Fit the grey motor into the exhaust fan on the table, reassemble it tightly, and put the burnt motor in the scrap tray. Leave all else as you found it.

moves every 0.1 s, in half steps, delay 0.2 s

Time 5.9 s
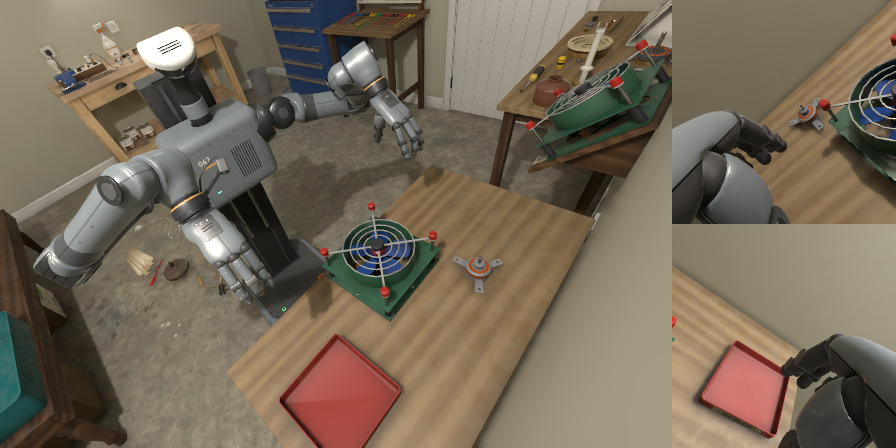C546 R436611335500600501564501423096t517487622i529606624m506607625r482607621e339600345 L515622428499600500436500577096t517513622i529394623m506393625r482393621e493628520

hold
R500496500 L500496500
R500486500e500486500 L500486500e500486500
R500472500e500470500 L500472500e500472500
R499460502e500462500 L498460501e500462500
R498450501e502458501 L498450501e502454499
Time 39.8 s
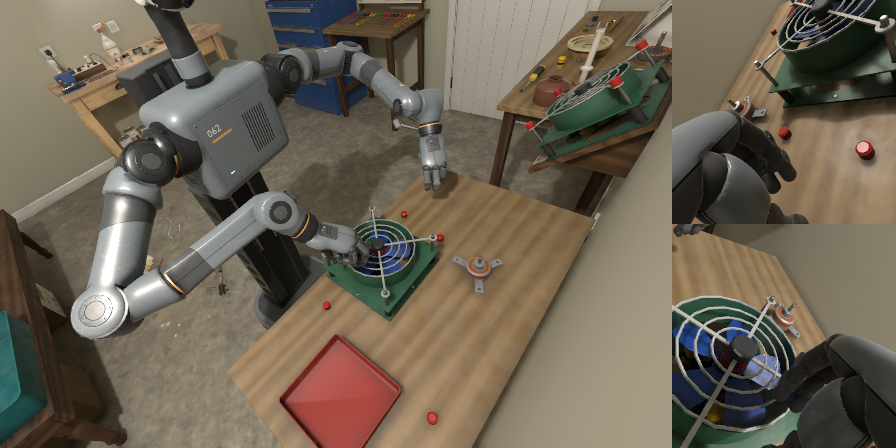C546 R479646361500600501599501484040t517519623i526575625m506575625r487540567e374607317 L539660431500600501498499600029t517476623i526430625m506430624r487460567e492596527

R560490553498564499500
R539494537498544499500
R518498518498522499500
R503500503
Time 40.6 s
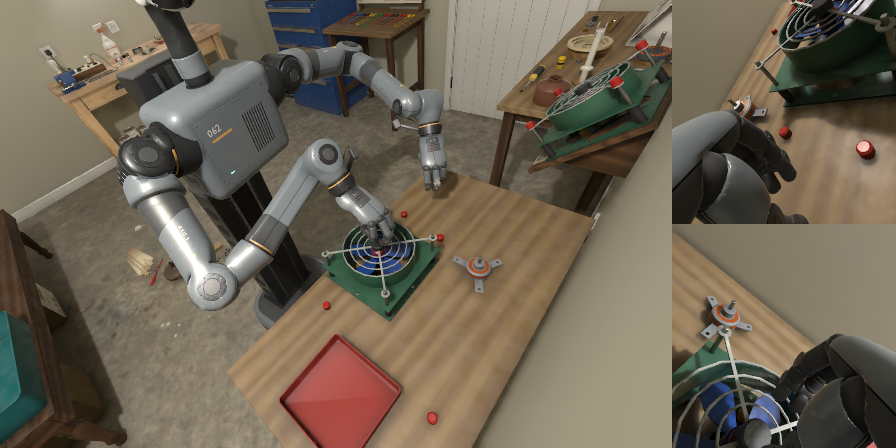C546 R496643374501600500572499431040t517519623i526575625m506575625r487540567e413623334 L539660431500600500498500600029t517476623i526430625m506430624r487460567e492596527

R501532502
R499536502502498501500
R498536499
R500530500
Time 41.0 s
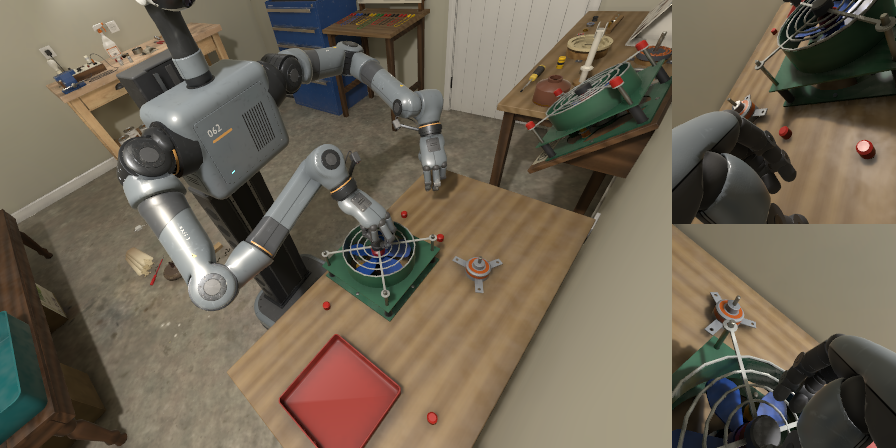C546 R496648375500600500573500431040t517519623i526575625m506575625r487540567e411624335 L539660431500600500498500600029t517476623i526430625m506430624r487460567e492596527

R500520500t500504500i500497500m500497500e498500499
R499510502t500505500i500495500m500495500e501496498
R500504500t500505500m500495500
R500502500t500504500i500496500m500495500
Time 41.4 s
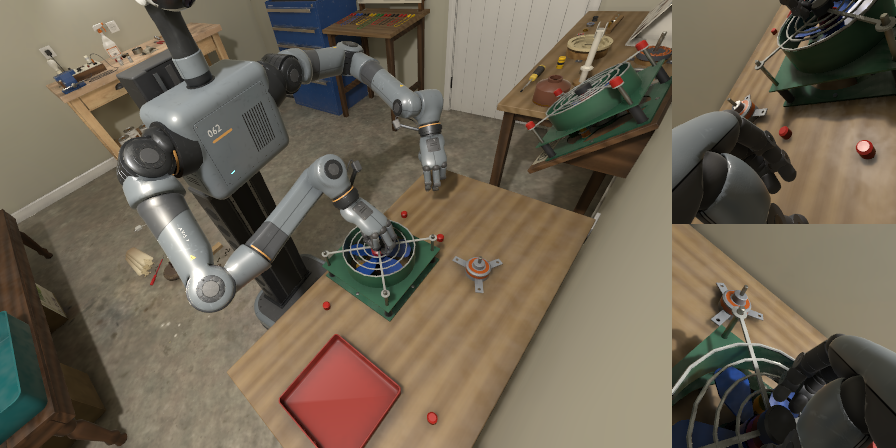C546 R496653375500600500573500431037t517520623i526573625m506574625r487540567e410625335 L539660431500600500498500600029t517476623i526430625m506430624r487460567e492596527

Rt500499500i500496500m500495500
R500502500t500499500i500501500m500499500
R500504500t501518496i499493498m500493497r500500498
R500502500t504535488i499485495m500486494r500500497
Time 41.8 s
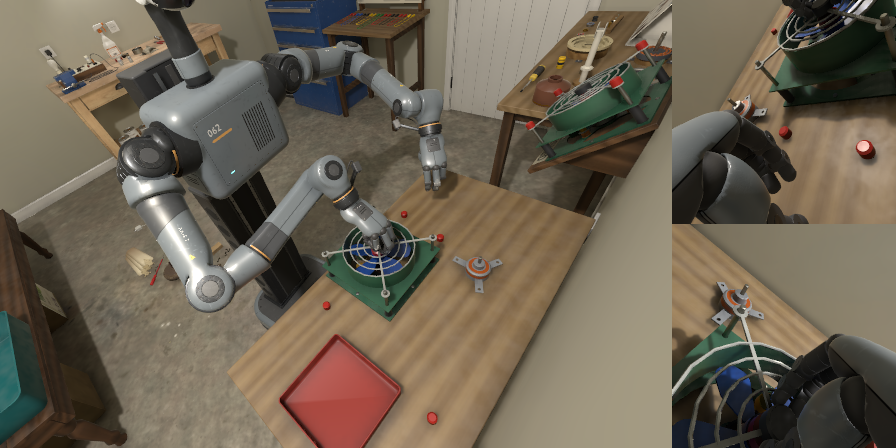C546 R496654375500600500573500431030t517522624i525569625m506568625r487540567e409625334 L539660431500600500498500600029t517476623i526430625m506430624r487460567e492595527

R500496500t504534488m500485494
R500486500t503531489i499485496r500500497
R500476500i499484496m500484494r500500497
R500470500t504533487i499483495m500483493r500500497
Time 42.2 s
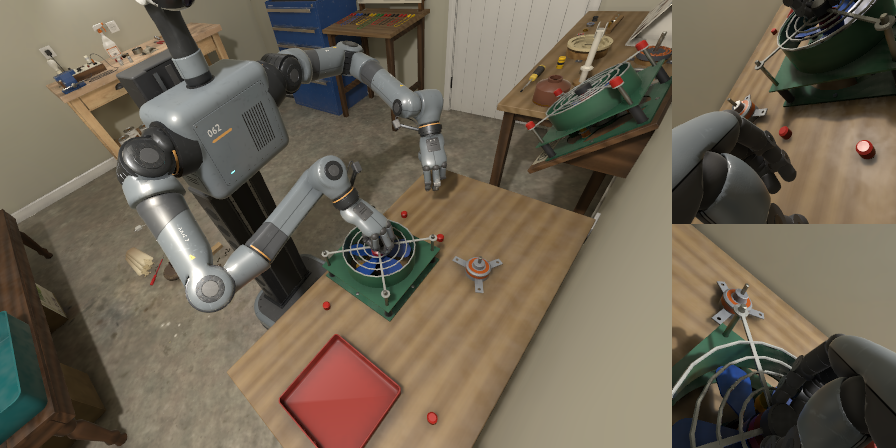C546 R496653375500600500573500431025t517526623i525568624m506568624r487540563e410625335 L539660431500600500498500600029t517476623i526430625m506430624r487460567e492595527

R500472500t504536485i499482494m500482492r500500497
R500484500t505535486m500482493
R500494500t504532487i499484495m500483493r500501497
Rt504531488m500484493
